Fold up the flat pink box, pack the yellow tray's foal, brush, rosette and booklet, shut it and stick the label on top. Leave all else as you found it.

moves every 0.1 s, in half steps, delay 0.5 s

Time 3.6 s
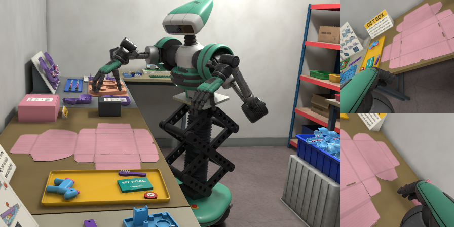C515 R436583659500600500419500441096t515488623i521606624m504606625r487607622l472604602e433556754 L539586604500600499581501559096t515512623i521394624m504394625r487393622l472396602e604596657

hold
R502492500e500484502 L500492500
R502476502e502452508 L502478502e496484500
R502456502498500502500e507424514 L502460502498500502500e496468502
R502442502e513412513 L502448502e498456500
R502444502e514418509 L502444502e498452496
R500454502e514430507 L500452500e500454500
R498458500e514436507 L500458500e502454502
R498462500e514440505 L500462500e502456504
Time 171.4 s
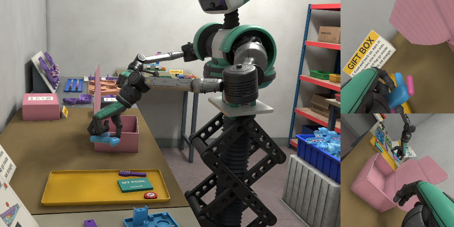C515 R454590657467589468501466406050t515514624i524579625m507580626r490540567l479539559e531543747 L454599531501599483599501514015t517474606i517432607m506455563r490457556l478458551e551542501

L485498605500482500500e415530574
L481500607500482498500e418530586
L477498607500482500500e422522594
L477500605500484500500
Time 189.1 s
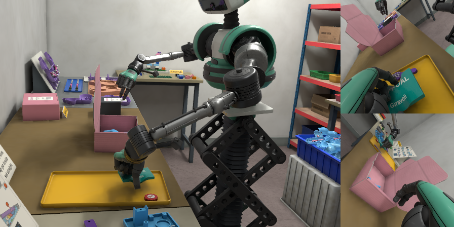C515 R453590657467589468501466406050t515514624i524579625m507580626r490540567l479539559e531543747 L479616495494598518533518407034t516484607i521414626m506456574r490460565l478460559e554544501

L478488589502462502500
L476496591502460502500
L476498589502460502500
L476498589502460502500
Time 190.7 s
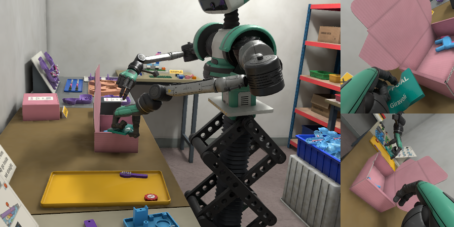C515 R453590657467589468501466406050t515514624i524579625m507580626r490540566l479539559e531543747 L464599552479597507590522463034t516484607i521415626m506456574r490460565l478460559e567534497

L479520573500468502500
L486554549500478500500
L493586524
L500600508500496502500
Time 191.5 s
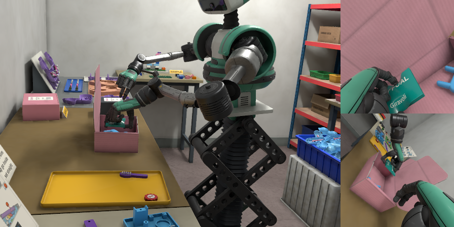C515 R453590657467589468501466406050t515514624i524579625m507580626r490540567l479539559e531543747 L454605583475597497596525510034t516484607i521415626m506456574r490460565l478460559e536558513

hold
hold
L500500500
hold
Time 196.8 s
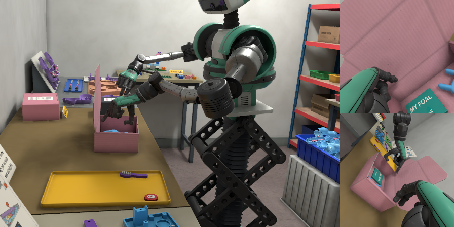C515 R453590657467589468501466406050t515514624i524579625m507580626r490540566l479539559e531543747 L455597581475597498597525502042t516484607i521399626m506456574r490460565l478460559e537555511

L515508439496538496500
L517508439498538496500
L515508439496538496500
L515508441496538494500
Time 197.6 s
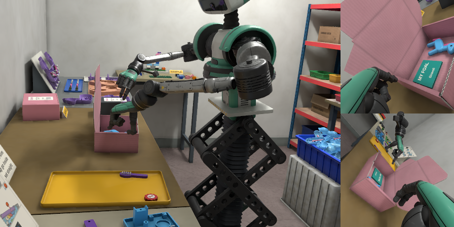C515 R453590657467589468501466406050t515514624i524579625m507580626r490540566l479539559e531543747 L461599557482598503587518453042t516484607i521399626m506456574r490460565l478460559e559538498

L515508441496540494500
L515506443496540496500
L515506443496538496500
L517508441496538494500
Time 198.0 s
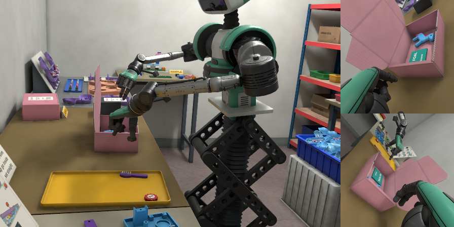C515 R453590657467589468501466406050t515514624i524579625m507580626r490540566l479539559e531543747 L465601543487599504569512429042t516484607i521399626m506456574r490460565l478460559e563535497

L517508441496538494500e472502505
L515508441496538496500
L513506441496538496500
L515508441494538494500
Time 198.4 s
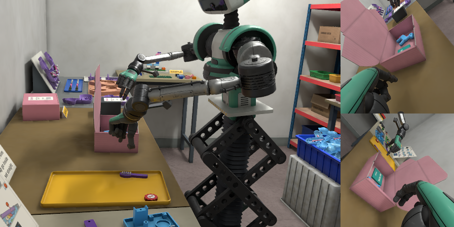C515 R453590657467589468501466406050t515514624i524579625m507580626r490540566l479539559e531543747 L469603531491600505547508412042t516484607i521399626m506456574r490460565l478460559e562536497

L515508441494538494500
L516506447496536494500
L508504466496524496500
hold
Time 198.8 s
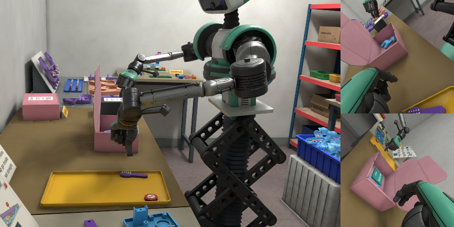C515 R453590657467589468501466406050t515514624i524579625m507580626r490540566l479539559e531543747 L472604520495600504525505403042t516484607i521399626m506456574r490460565l478460559e557537498

hold
hold
hold
L504538498500498500500
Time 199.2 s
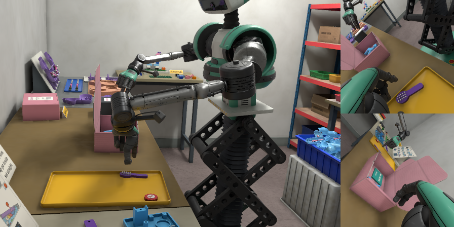C515 R453590657467589468501466406050t515514624i524579625m507580626r490540566l479539559e531543747 L476606507500600501495501400042t516484607i521399626m506456574r490460565l478460559e549539501

L508570496
L508562496
L502532498
L500516500
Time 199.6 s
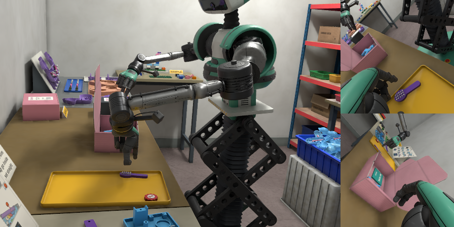C515 R453590657467589468501466406050t515514624i524579625m507580626r490540566l479539559e531543747 L476606506500600500493500400042t516484607i521399626m506456574r490460565l478460559e548539501

L500512500
L502508498
Li501494498
hold
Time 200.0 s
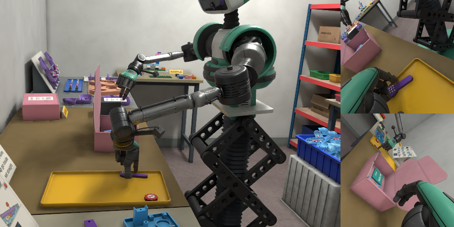C515 R453590657467589468501466406050t515514624i524579625m507580626r490540566l479539559e531543747 L477617505500600500494500400042t516484607i521398626m506456574r490460565l478460559e547543502

Li501494498
Li501494497
L496498492
L491498480i500497499
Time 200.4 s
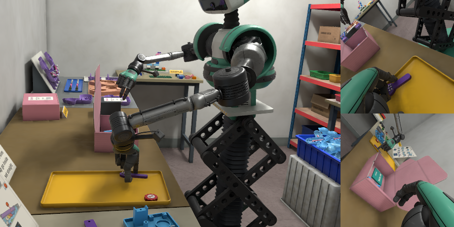C515 R453590657467589468501466406050t515514624i524579625m507580626r490540566l479539559e531543747 L477619505500600500494500400042t516484607i521398625m506456574r490460565l478460559e546544503

L487500473i499500500
L487500471i499501500
L491492480i500503501
L500480496e502486494
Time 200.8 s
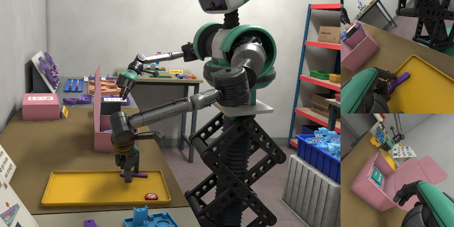C515 R453590657467589468501466406050t515514624i524579625m507580626r490540566l479539559e531543747 L477619505500600500494500400045t516484607i522392623m506456574r490460565l478460559e546544503

L502482504i500502501
L502490502
Li499500500
Li500499500
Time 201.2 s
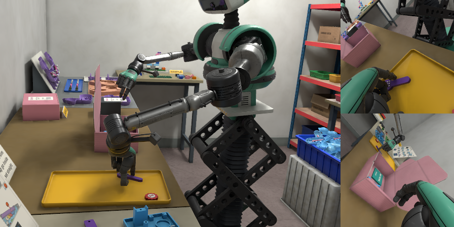C515 R453590657467589468501466406050t515514624i524579625m507580626r490540566l479539559e531543747 L475619500500600500494500400045t516484607i521393624m506456574r490460565l478460559e542545505

Lt500499499i497500499r500500501l501501501
L500492508500508500500t500495499i494506501
L501482518500522500500t501495499i495511501
L499478526500530500500t501495500i498515498
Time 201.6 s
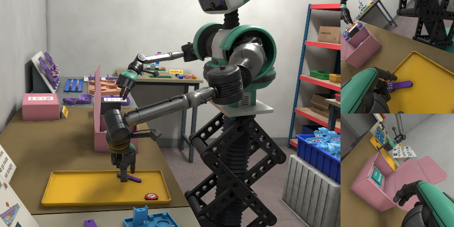C515 R454590657467589468501466406050t515514624i524579625m507580626r490540566l479539559e531543747 L475616500500600500494500400044t516484607i521395625m506456574r490460565l478460559e542544504

L499484528500532500500i500513494
L501492526502532500500i500512486
L501496526502532500500i501511485
L501496526500532500500i501510490
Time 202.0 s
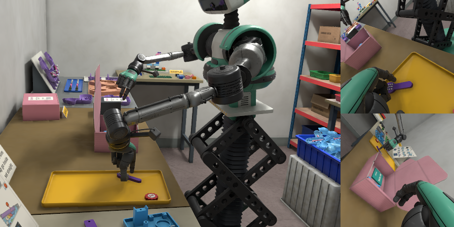C515 R453590657467589468501466406050t515514624i524579625m507580626r490540566l479539559e531543747 L475615501500600500490500400039t516481606i516399625m506456574r490460566l479461560e542543504

L501496526500530500500i501510496
L501498520500522500500t500501500i500501499
Lt499503500i500499500
Lt500499500i500502500
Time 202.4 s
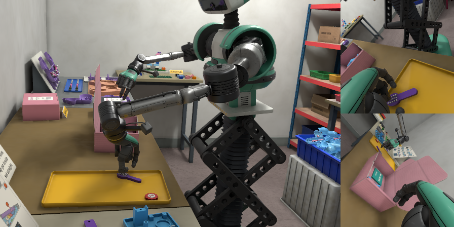C515 R453590657467589468501466406050t515514624i524579625m507580626r490540566l479539559e531543747 L475612506500600500467500405025t517477606i516419614m506456574r490460566l479461560e539543505

Lt500497500
Lt501494498i501506498m500500499r500500499l500499499
Lt500501500i500501500m500501500l500500499
L500520500t500501500i500502500
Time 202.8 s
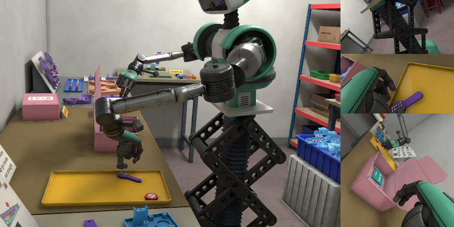C515 R453590657467589468501466406050t515514624i524579625m507580626r490540566l479539559e531543747 L475612511500600500450500413022t517478606i517427608m506456574r490460566l479461560e537543507

L500554500500498500500t500497499i501505499m500500498r500500498l500500499
L500564502t499500500i500501500m500499500r500500501l500500501e483520517
L500548500t500501501i500498501
L500522500t500502501m500500502
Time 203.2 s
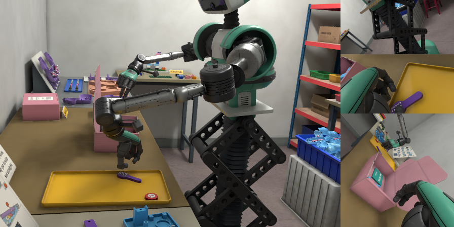C515 R453590657467589468501466406050t515514624i524579625m507580626r490540567l479539559e531543747 L475612511500600500450500413016t517475606i517431607m506456573r490460566l479461559e537543507

L502508500
hold
Li499498500
Li499500500
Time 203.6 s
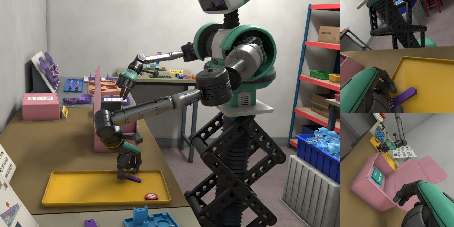C515 R453590657467589468501466406050t515514624i524579625m507580626r490540567l479539559e531543747 L475622511500600500451500413015t517475606i517433607m506456573r490460565l479461559e535546509

Lt501495500i500504500
hold
Li501504500
Li500504500
Lt500498500i500504500
Lt500498501i500504501
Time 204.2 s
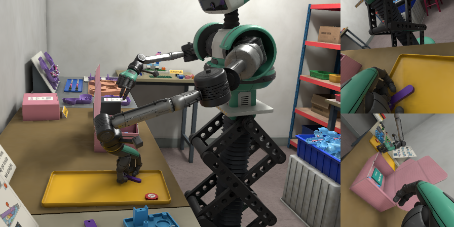C515 R453590657467589468501466406050t515514624i524579625m507580626r490540566l479539559e531543747 L475624511500600500451500413017t517476606i517431607m506457574r490460566l479461560e534547510

Lt500497500i500504500
Lt500496500i500504500
Lt500496500i500505500
Lt500499500i500500501
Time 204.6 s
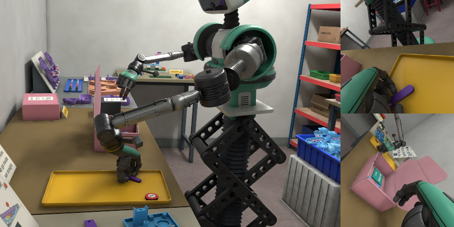C515 R453590657467589468501466406050t515514624i524579625m507580626r490540566l479539559e531543747 L475624511500600500451500413010t517471606i518436607m506457574r490460566l479461560e534547510

Lt500499499i500502499m500500499r500500499l500500499
Lt501497497i501504497m500500497r500500497l501500497
Lt501496497
Lt500495498i501506498m500500497r500500497l501499497
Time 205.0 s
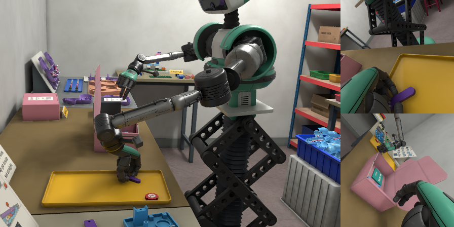C515 R454590657467589468501466406050t515514624i524579625m507580626r490540566l479539559e531543747 L475624511500600500451500413005t517468606i518440607m506457574r490460566l479461560e534547510

Lm500500497r500500497l501500497
Lm500500497l500500498
Lm500500497r500500497l500500498
L500498500
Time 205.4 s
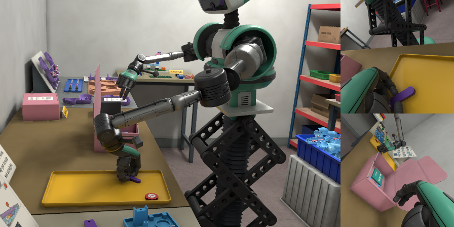C515 R453590657467589468501466406050t515514624i524579625m507580626r490540566l479539559e531543747 L475624511500600500451500413004t518467606i518441607m506456572r490460564l479461558e534547510

L500490500m500500497r499500497l500499498
L498460502500498500500
L496420506500496500500i501506497m500500497r500499498l500499498
L493402520500490500500
